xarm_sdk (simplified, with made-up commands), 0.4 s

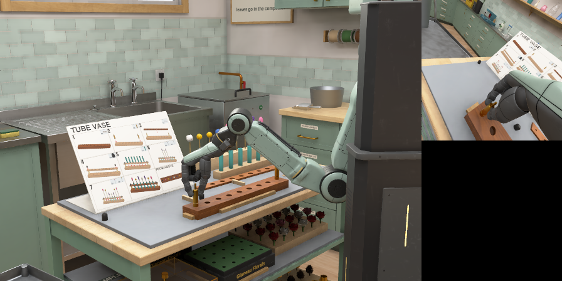R 139 536 92, -2 7 -100, 35 94 6, 0, tips 10 44 149, 30 67 150, 8 54 84, -14 50 75. Base. Camera -1382 484 592, 98 0 -22, 0 -100 -1
arm.set_servo_cartesian([139.0, 535.6, 92.1, 176.8, -2.3, 159.8])
arm.set_gripper_position(0)
arm.move_thumb(10.0, 43.6, 149.5)
arm.move_index(29.7, 66.5, 150.1)
arm.move_middle(8.3, 53.8, 84.0)
arm.move_ring(-13.5, 49.5, 74.7)
base.move(0.0, 0.0, 0.0)

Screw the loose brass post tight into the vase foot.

arm.set_servo_cartesian([138.8, 535.4, 92.0, 176.8, -2.3, 159.8])
arm.move_thumb(23.6, 55.9, 144.4)
arm.move_index(24.3, 56.3, 145.2)
arm.move_middle(8.3, 53.7, 83.1)
arm.move_ring(-13.5, 49.5, 74.1)
